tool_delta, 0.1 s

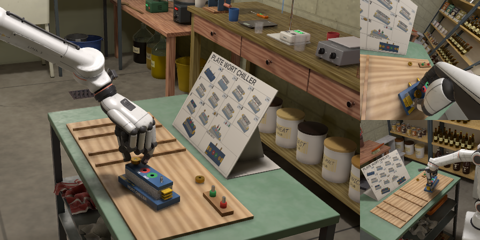R -110 707 1356, -1 100 -1, 93 1 -37, 14, tips 19 43 177, 25 94 178, 9 63 99, -14 58 88, -31 58 80. Base. Camera 806, 1 40 92, 100 -3 0

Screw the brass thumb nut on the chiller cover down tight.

R500500500500500500491t483508500i515493500m500500500r500500500l500500500 B500500500
